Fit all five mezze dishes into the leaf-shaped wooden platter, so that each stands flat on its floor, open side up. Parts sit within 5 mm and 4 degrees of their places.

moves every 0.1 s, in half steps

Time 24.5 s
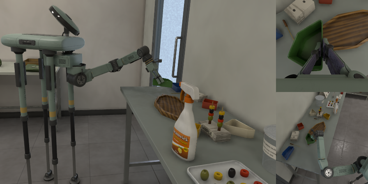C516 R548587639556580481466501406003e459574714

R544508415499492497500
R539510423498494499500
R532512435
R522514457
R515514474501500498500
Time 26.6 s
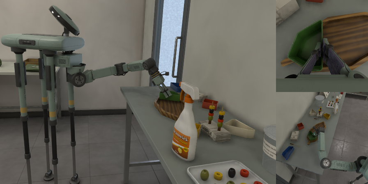C516 R558605618558580483471501404003e471579699

R500514504
R501510503
R500504500
hold
hold
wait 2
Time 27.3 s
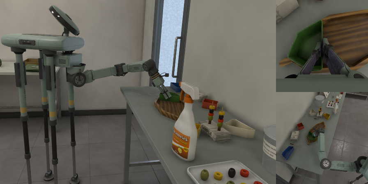C516 R558607619558580483471501404003e471580699

R500504500500500500522
hold
hold
hold
hold
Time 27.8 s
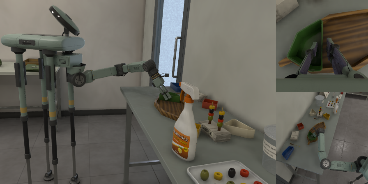C516 R558607619558580483471501404028e471580699

hold
R500490500
R500476500
R500456500
R500436500e502474485
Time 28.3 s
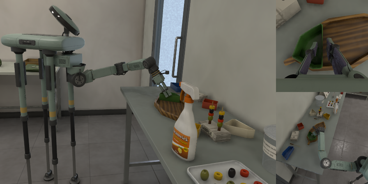C516 R559601619558580483471501404028e470577699

R495426493499506502500
R488428481501514503500
R477436468501522503500
R467446456502532504500
R465460452502536504500
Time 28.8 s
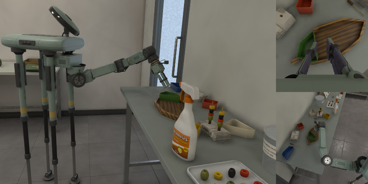C516 R553584611551582473453501412028e471570694

R464466445502538504500
R465470441501538505500
R465476441503538506500
R467480437504538505500
R469482434504536505500
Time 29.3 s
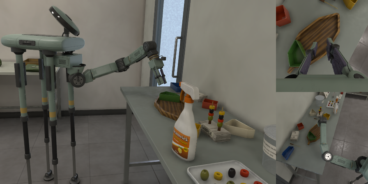C516 R543577595535585460425500434028e474568685

R471484430502536504500
R472488431503534502500
R476492433505530503500
R482498443505524503500
R487504454503520502500
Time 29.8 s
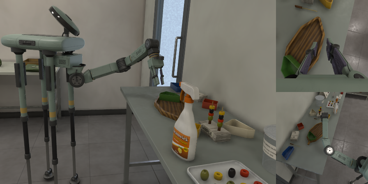C516 R537574578521587456410500457028e477566670

R492510470502512501500
R496510484500506500500
hold
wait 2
R500500500
hold
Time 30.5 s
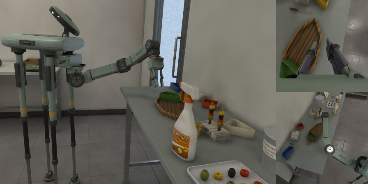C516 R536576575519587455408500461028e478566666

B501498501
B502495502
B504492504
B506489505
B509485507
